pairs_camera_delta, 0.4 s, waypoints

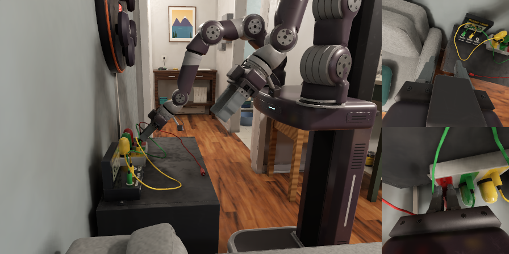R -197 39 1101, -69 71 13, 11 28 -96, 13. L 73 -36 656, -63 77 9, -19 -27 94, 50. Base. Camera 414, 0 -96 -28

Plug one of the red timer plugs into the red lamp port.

R: position x=+2 y=+15 z=+3 rotation rx=+0.0 ry=-0.1 rz=+0.0 grip=-6 | L: position x=+0 y=+0 z=+0 rotation rx=+0.0 ry=+0.0 rz=+0.1 | base forward=+0 left=+0 turn_left=+0.0
